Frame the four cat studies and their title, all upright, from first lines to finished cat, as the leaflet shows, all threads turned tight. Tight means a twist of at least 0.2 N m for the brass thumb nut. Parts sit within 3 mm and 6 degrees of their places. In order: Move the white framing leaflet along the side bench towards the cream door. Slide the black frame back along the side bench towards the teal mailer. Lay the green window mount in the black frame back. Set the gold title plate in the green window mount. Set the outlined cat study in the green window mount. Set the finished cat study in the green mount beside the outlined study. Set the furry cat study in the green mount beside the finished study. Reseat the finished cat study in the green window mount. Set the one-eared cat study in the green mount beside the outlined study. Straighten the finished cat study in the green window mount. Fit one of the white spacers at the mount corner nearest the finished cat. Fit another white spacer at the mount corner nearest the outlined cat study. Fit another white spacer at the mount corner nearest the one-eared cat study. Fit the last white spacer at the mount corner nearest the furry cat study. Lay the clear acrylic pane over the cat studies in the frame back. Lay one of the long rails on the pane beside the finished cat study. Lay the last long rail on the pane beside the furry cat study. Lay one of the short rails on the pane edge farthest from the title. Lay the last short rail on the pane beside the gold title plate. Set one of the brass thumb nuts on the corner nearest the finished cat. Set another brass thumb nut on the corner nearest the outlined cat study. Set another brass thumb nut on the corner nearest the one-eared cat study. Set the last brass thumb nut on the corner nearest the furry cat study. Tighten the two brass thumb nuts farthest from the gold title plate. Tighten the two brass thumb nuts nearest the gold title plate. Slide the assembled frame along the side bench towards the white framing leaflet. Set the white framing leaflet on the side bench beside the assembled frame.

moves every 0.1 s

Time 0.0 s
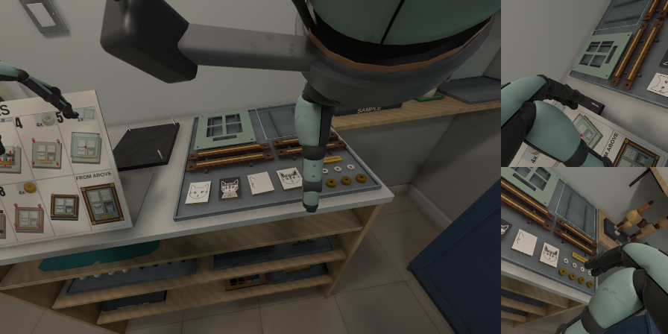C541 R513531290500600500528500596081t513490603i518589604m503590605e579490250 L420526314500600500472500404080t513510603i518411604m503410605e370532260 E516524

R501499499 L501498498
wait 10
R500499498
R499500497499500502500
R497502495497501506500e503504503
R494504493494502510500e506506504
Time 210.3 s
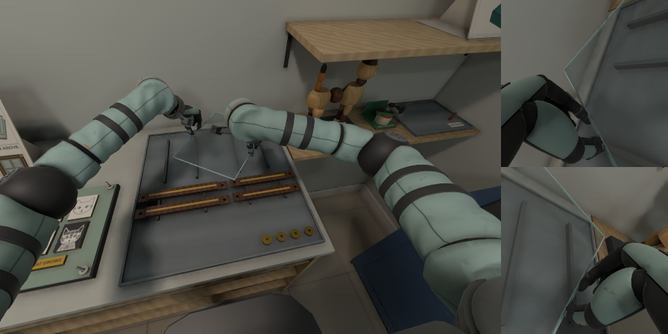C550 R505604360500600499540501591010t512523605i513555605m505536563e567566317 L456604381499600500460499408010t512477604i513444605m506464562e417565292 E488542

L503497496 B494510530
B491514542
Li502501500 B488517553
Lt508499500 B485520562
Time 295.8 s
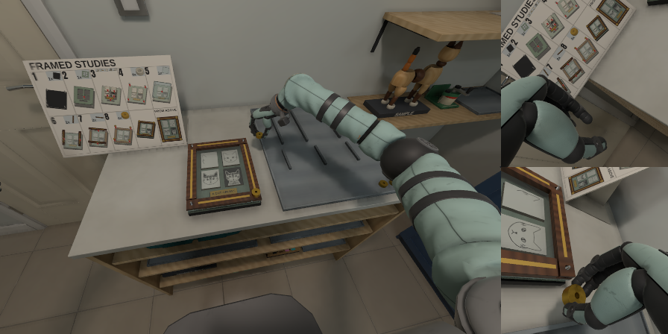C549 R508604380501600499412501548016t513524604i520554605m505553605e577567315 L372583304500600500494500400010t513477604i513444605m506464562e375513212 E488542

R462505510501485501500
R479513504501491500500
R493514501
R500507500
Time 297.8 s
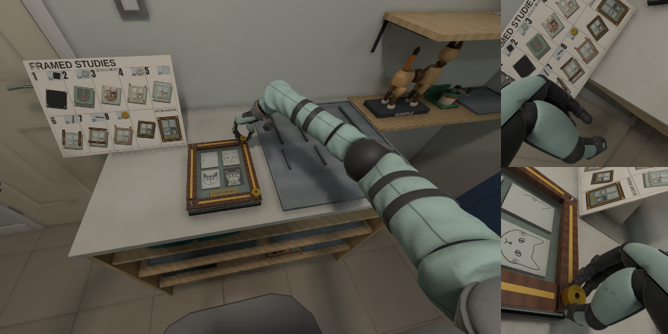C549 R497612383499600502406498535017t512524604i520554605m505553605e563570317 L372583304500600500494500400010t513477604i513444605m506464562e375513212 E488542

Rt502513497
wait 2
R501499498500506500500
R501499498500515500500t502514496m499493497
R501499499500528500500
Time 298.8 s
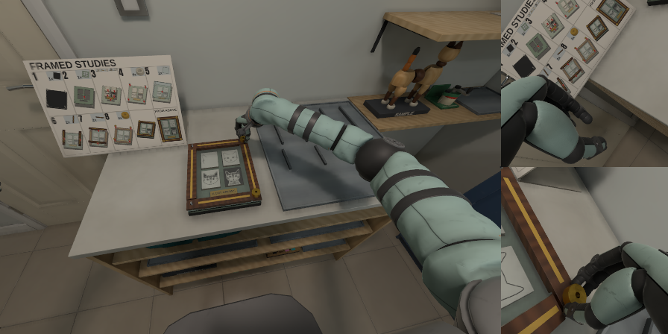C549 R497612383501600501456499590016t512525604i520554605m505553605e567569317 L372583304500600500494500400010t513477604i513444605m506464562e375513212 E488542

R500499499501548500500
R500499499501548500500
R501499499500548500500
R501499499500548500500
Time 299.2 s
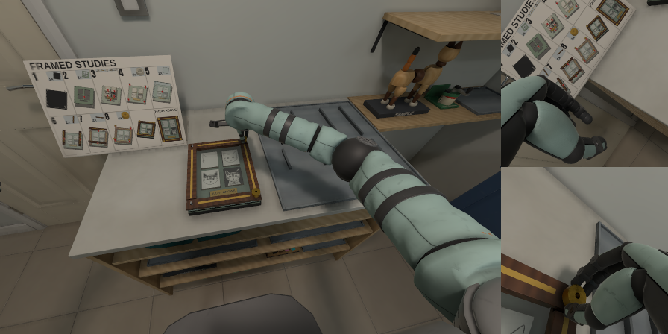C549 R497612383501600501526499596016t511524604i521553605m505553605e553570318 L372583304500600500494500400010t513477604i513444605m506464562e375513212 E488542

R501499498500545499500
R501499498500528499500t504518494i498492497
R501499498500510499500
hold
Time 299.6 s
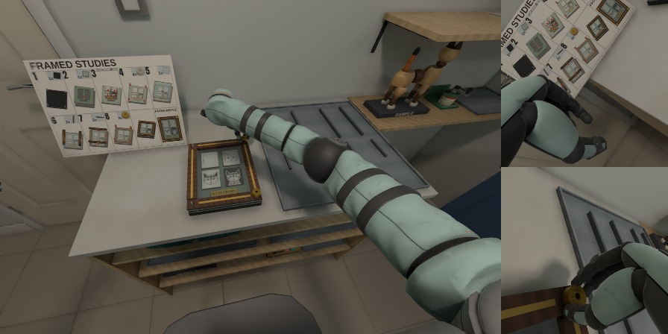C549 R497612383502600501564498577016t511524604i520553605m505553605e540568316 L373583304500600500494500400010t513477604i513444605m506464562e375513212 E488542

hold
Rt503512497i499493498m500493498
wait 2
R501500498t502514497m500493497
Rt502516495i498492497m500492496
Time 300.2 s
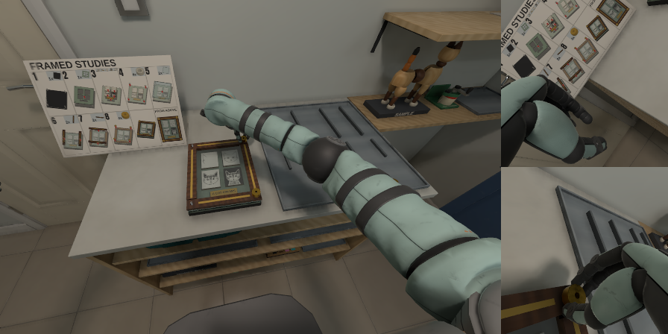C549 R497612383502600501564498577017t513524605i520554605m505553605e539568316 L373583304500600500494500400010t513477604i513444605m506464562e375513212 E488542

Rt503517495i498491497m499491496
Rt503518494i498490497
hold
Rt501509498i499495499m500495499
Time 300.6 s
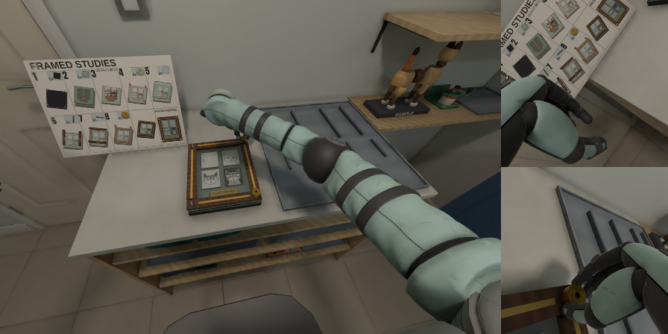C549 R497612383502600501564498577016t513524604i520554605m504553605e540568316 L373583304500600500494500400010t513477604i513444605m506464562e375513212 E488542

R501500499499499500500t500499500i500499500m501500500
R501500499499498500500i500501500m501501500
R501499498500497501500t500498500i500501500m501502500
Rt500498500i500502500m500502500
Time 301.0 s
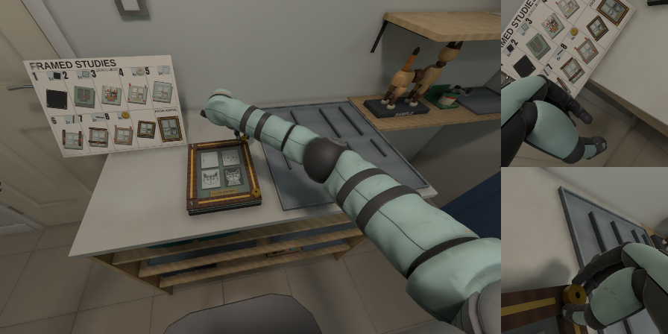C549 R497613383502600500562498578020t513523605i520556605m505555605e540569316 L373583304500600500494500400010t513477604i513444605m506464562e375513212 E488542

R501498499500498500500t500497500i500502500m500503500
R502492498500498500500t500494500i500507500m500508500e503495503
R504481497500498500500i500506500
R515477494500494500500i500503500m500504500
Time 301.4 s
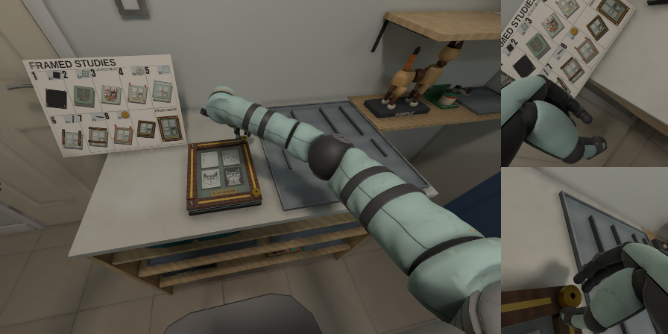C550 R498609382502600501560498580031t513518605i520562605m505561606e543567317 L373583304500600500494500400010t513477604i513444605m506464562e375513212 E488542

R531482489500488500500
R544489485500483500500
R551495483499481501500
R552498482499480500500
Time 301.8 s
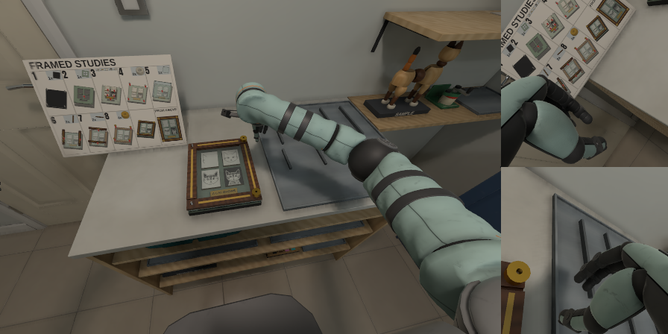C550 R514604376501600501540498592033t513516605i520562605m505562606e569570316 L373582304500600500494500400010t513477604i513444605m506464562e375513212 E488542

R551499481499480500500
R551499481499480500500
R552499482499480500500
R552499482499480500500
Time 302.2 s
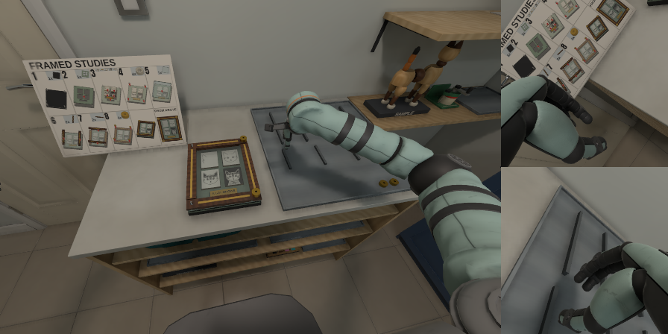C549 R536604369501600501510499599033t513516605i520562605m505562606e596570305 L372583304500600500494500400010t513477604i513444605m506464562e375513212 E488542

R552499482499480500500
R552499482499480500500
R551499483499480500500
R551499482499479500500
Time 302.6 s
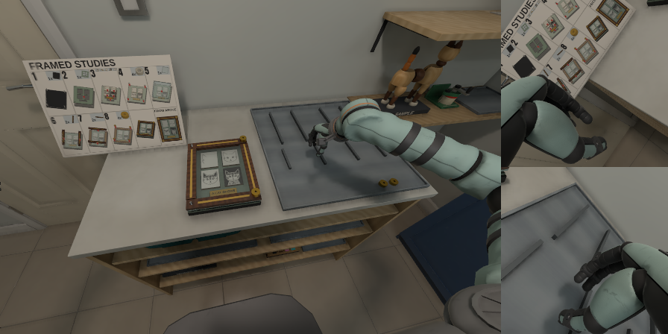C549 R557604361501600501480500598033t513516605i520562605m505562606e617563288 L372582304500600500494500400010t513477604i513444605m506464562e374513212 E488542

R551499482499479500500
R550499482499480500500
R550499482500480500500
R550499482500480500500
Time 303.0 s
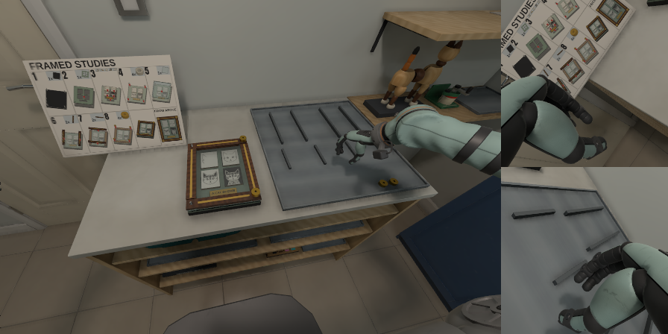C549 R579604353500600500451500587033t513516605i520562605m505562606e628548271 L372582304500600500494500400010t513477604i513444605m506464562e374513212 E488542

R550498483500480500500
R550498483500480500500
R550499482500479500500
R544505483499481500500
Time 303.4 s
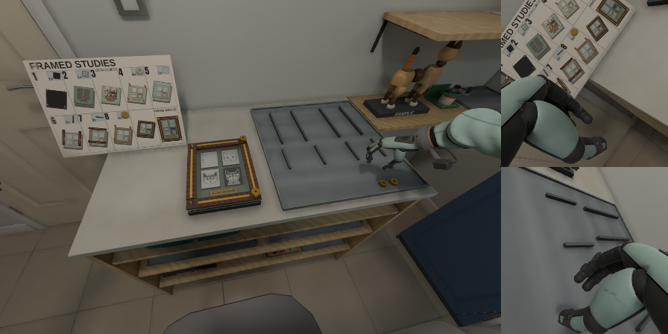C549 R601604346500600501427499569033t513516605i520562605m505562606e630542262 L372582304500600500494500400010t513477604i513444605m506464562e374513212 E488542

R534515486499485500500
R522522490499490500500
R509525495
R501519498
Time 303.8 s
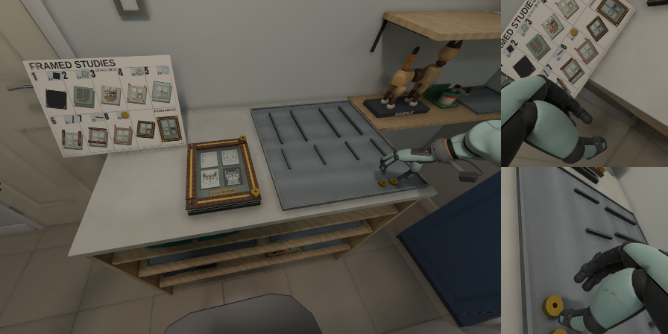C549 R611611342499600500418499557033t513516605i520562605m505562606e631553260 L372582304500600500494500400010t513477604i513444605m506464562e374513212 E488542

R499508498
hold
hold
hold
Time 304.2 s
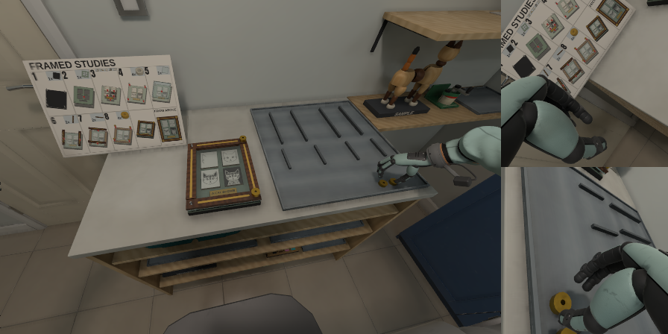C549 R611615342500600500418500557033t513516605i520562605m505562606e631554260 L372582304500600500494500400010t513477604i513444605m506464562e374513212 E488542

hold
hold
R499498500
hold
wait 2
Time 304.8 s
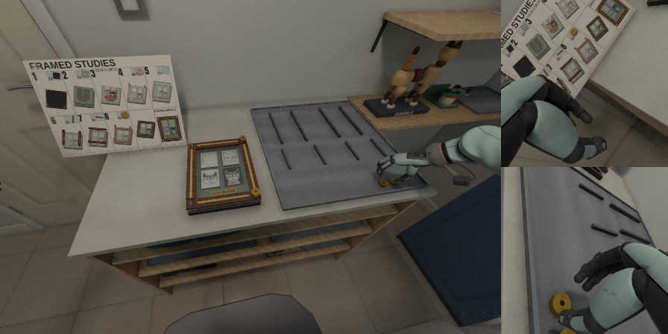C549 R611615342500600500418500557033t513516605i520562605m505562606e631554261 L372582304500600500494500400010t513477604i513444605m506464562e374513212 E488542

R500504499
R500510499501501500500
R500512499
R500511499
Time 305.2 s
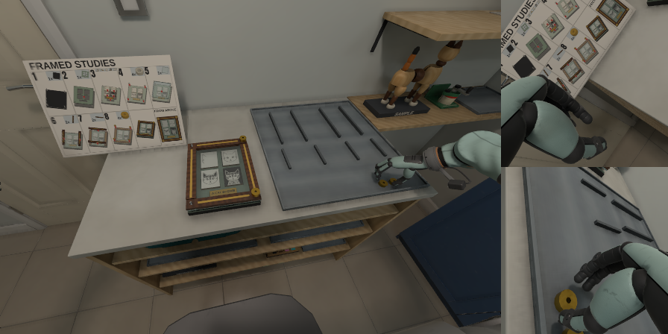C549 R611619342500600500418500558033t513516605i520562605m505562606e631557260 L372582304500600500494500400010t513477604i513444605m506464562e374513212 E488542

R499509499
R500506499
hold
hold
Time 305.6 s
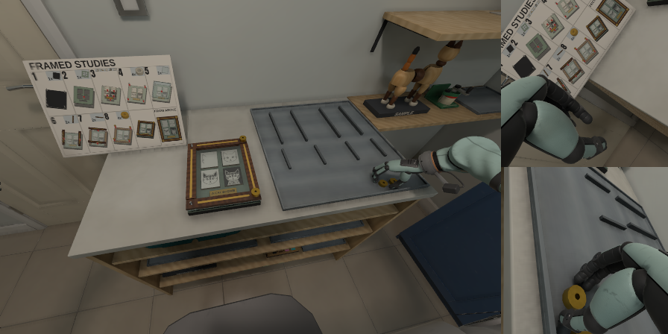C549 R611622342500600500418500558033t513516605i520562605m505562605e630560261 L372582304500600500494500400010t513477604i513444605m506464562e374513212 E488542

R500499499
hold
Rt500504500i500497500m500497500
Rt500507500i500495500m500494500
Ri500495500
Rt500506500i500495500m500494500
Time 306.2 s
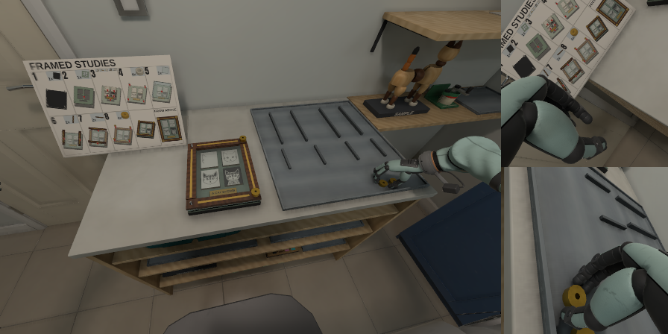C549 R611622342500600500418500558024t513520605i520557605m505557606e630560261 L372582304500600500494500400010t513477604i513444605m506464562e374513212 E488542

Rt500506500i500495500m500494500
Rt500506500i500495500m500494500
Rt500507500i500494500m500496500
Rt500505499i500499500m500498499
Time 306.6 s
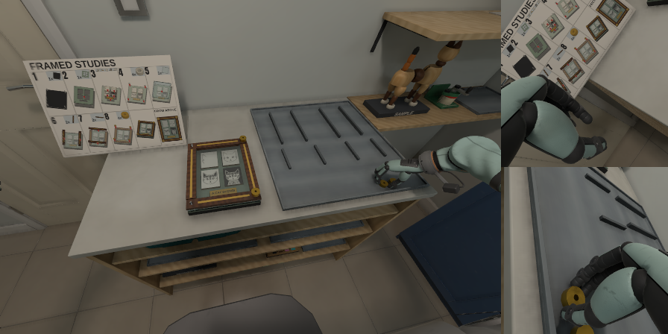C549 R611622342500600500418500558019t513521606i520553606m505553606e630559261 L372582304500600500494500400010t513477604i513444605m506464562e374513213 E488542

Rt501512497i499496499m500496498
Rt501519494i498493497m500492496
R500498499t502523492i498491496m499490495
R499492499
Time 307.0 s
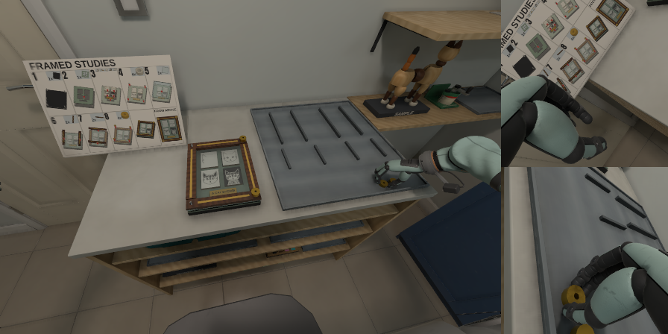C549 R611622342500600500418500558017t513523605i520553605m505552605e630559261 L372582304500600500494500400010t513477604i513444605m506464562e374513212 E488542

R499484499t502522493i499489497m499489496
R500477499t501515496i499491498m500492498
R500474499m500492497e501479501
R500474498e501479500
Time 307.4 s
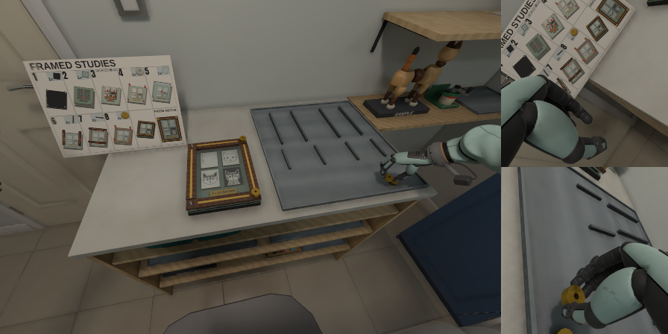C549 R611613342500600500418500558017t513523605i520553606m505552606e631553260 L372583304500600500494500400010t513477604i513444605m506464562e374513212 E488542

R500475498
R499478499e500491499
R500481499e500498499
R500489499e500501499
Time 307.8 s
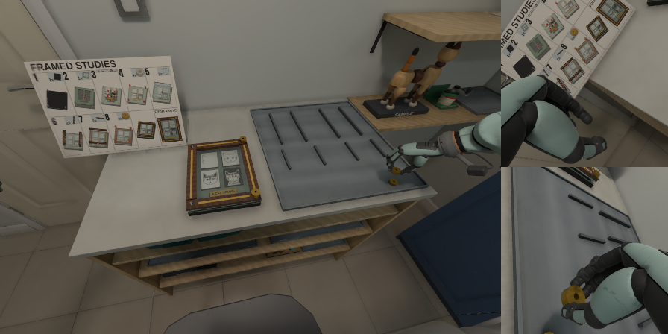C549 R611605342500600500418500557017t513523605i520553606m505551606e631548259 L372583304500600500494500400010t513477604i513444605m506464562e374513212 E488542

R500496499e500502500
R500498499
hold
B501501500
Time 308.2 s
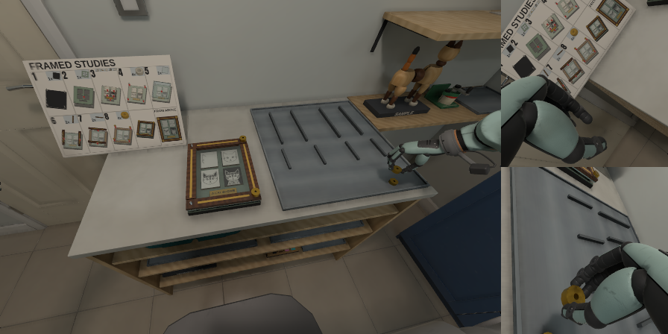C549 R611604342500600500418500558017t513523605i520553606m505551606e631548259 L372582304500600500494500400010t513477604i513444605m506464562e374513212 E488542

B506508499
B516519498
B525530497
Rt500516495m500493497 B529535497
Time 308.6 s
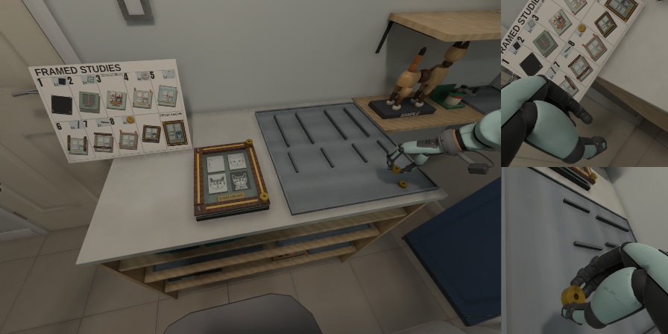C549 R609604343499600501418499557017t513523605i520553606m505551606e628548261 L371581304499600501494501400010t513477604i513444605m506464562e371514214 E488543

B528534497
B522527498
B512514499
hold
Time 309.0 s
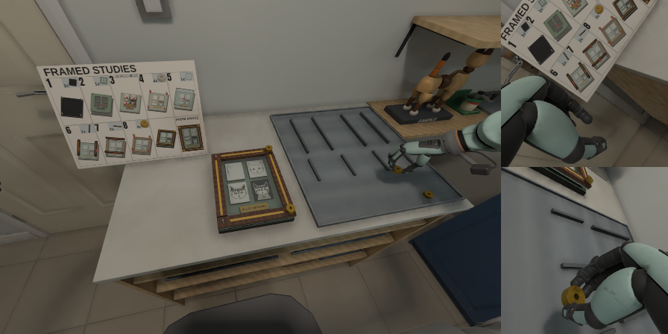C550 R613603341501600500418500558017t512523605i520553606m505552606e635548257 L374584303501600500494500400010t513477604i513444605m506464562e378512210 E489542

hold
hold
hold
hold
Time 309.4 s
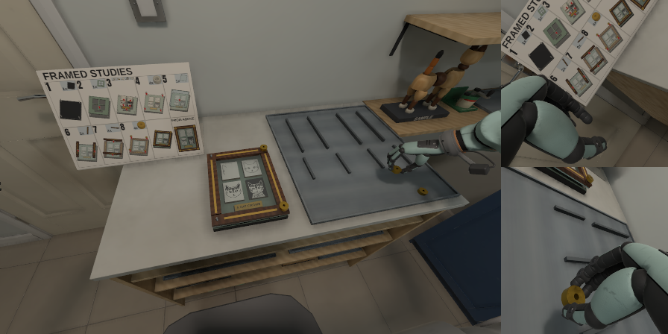C549 R611604342499600500418499558017t512523605i520553606m505552606e630548260 L372582304500600500494500400010t513477604i513444605m506464562e373513213 E488542

hold
hold
hold
hold
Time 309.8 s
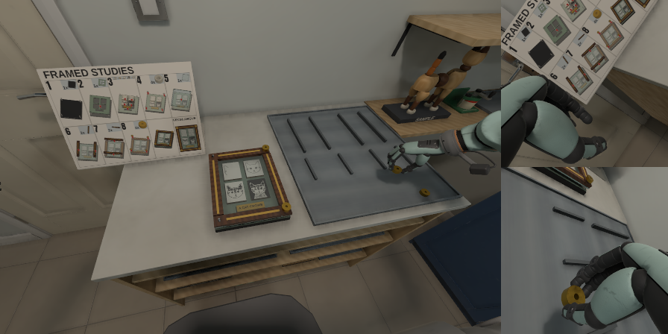C549 R611604342500600500418500558017t512523605i520553606m505552606e632548259 L372583304500600500494500400010t513477604i513444605m506464562e375513212 E488542

R489499500500499500500
R475498503500497500500
R463497505500496500500
R455498505500495500500t501517495i499491497
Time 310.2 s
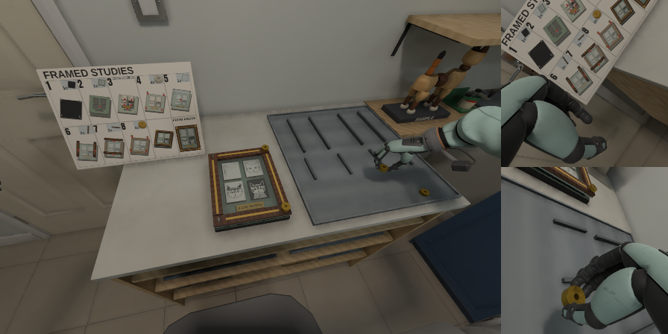C549 R602604344500600500416500555017t512523605i520553606m505552606e630549262 L372582304500600500494500400010t513477604i513444605m506464562e374513212 E488542

R451498505500495500500
R450498506500495500500t501519494i498490496m500492496
R449498506501494501500t501521493i498489496m500491496
R449498506501494501500t502522493m500490496
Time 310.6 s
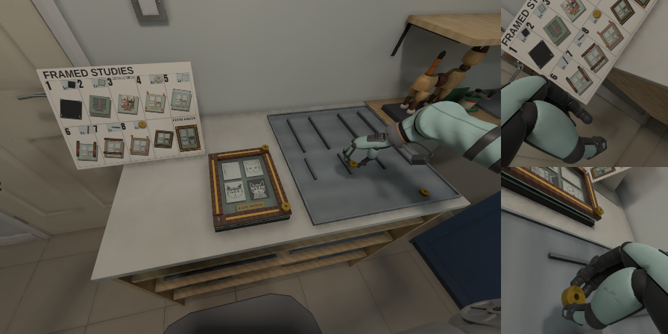C549 R577604347500600500411500546016t512523605i520552605m505552605e628554271 L372582304500600500494500400010t513477604i513444605m506464562e374513212 E488542

R450498506500494501500
R449498506500494501500
R449499506500494500500
R450498506501495500500
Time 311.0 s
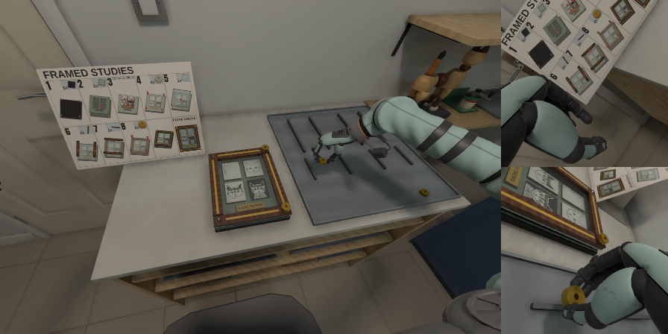C549 R558604350500600500408500539016t512523605i521552605m506552606e621562283 L372582304500600500494500400010t513477604i513444605m506464562e374513212 E488542

R450498506501495501500
R450498506500494501500
R450498506500494500500
R451498506501495500500
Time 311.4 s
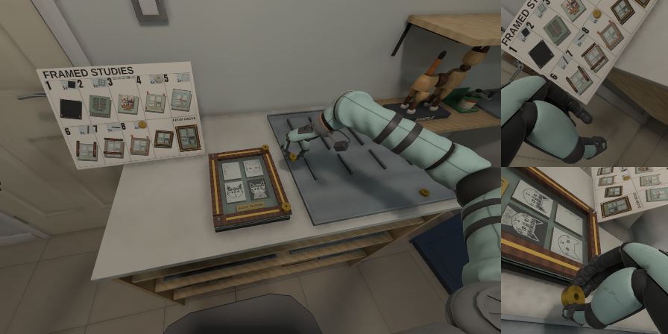C549 R533604354501600500405501530016t512523605i521552605m506552606e608567297 L372582304500600500494500400010t513477604i513444605m506464562e375513212 E488542

R451498505501495501500
R451498506500495501500
R450499506500494501500
R450499506501494501500
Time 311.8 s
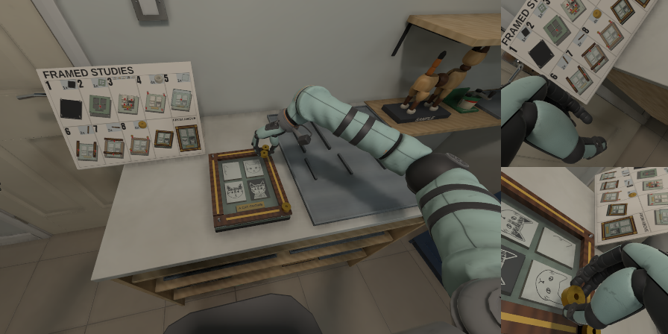C549 R510604357500600500402500522016t512523605i521552605m506552606e592571308 L372583304500600500494500400010t513477604i513444605m506464562e375513212 E488542

R451498506501495500500
R451498506500495500500
R451498506500495501500t504522493i497489496
R451499506501495501500
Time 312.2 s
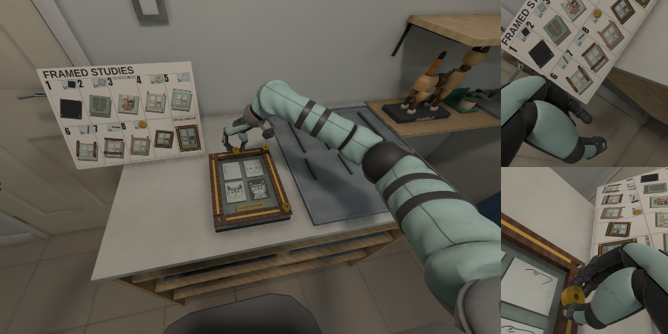C549 R488604360500600499401500514016t513523605i520552605m505551606e572570316 L372583304500600500494500400010t513477604i513444605m506464562e375513212 E488542

R453500506501495501500
R457502505501495501500
R472510503501497501500
R488515502
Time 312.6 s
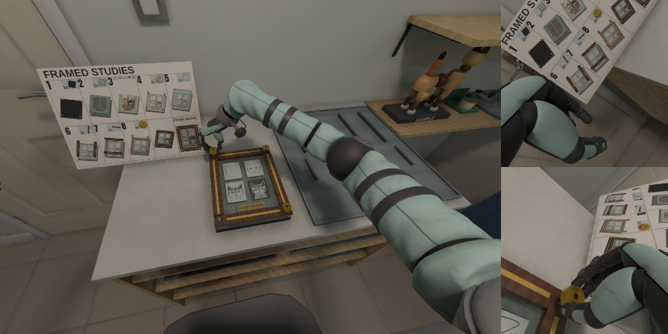C549 R473607362500600500400500508016t514523605i519553605m505551606e553569317 L373583304500600500494500400010t513477604i513444605m506464562e376513212 E488542

R498510501500500501500
R502503499t500522493
hold
R502498499501500500500
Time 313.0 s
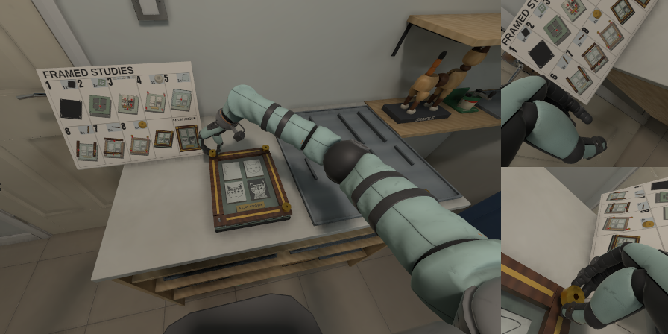C549 R472610363500600500400500508016t514523605i519553605m505551606e552571317 L373582304500600500494500400010t513477604i513444605m506464562e375513212 E488542

R501498499t500516495i499491497m500494497
hold
hold
hold
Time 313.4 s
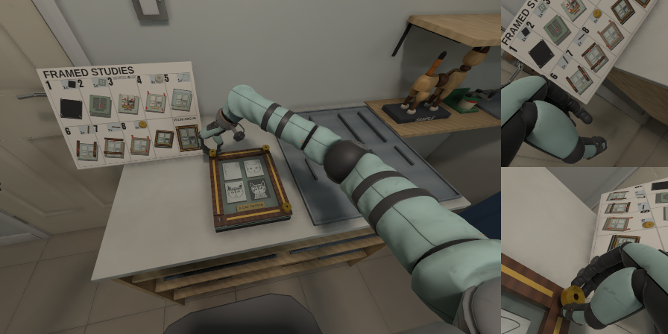C549 R472610363500600500400500508017t513523605i520552605m506551605e552571317 L373583304500600500494500400010t513477604i513444605m506464562e375513212 E488542

hold
R503498499
hold
hold
hold
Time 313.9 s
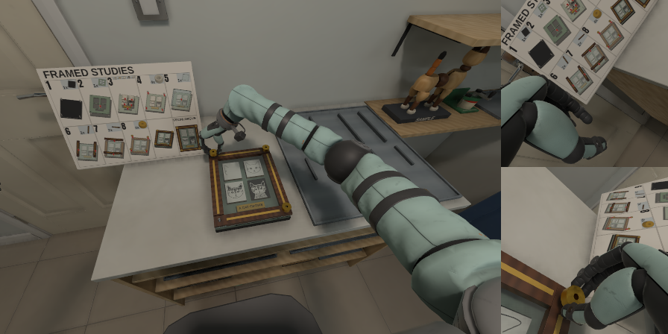C549 R473610363500600500400500508017t513523605i520552605m506551605e552571317 L373583304500600500494500400010t513477604i513444605m506464562e375513212 E488542

R500501500
R499504501
R499505500
R500504499
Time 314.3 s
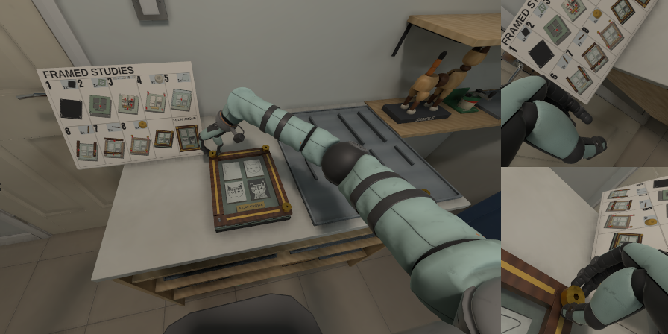C549 R472611363500600500400500508017t513523605i520552605m506551605e551572317 L373583304500600500494500400010t513477604i513444605m506464562e375513212 E488542

hold
hold
R501499499500506500500i499492498
R501499499500515500500
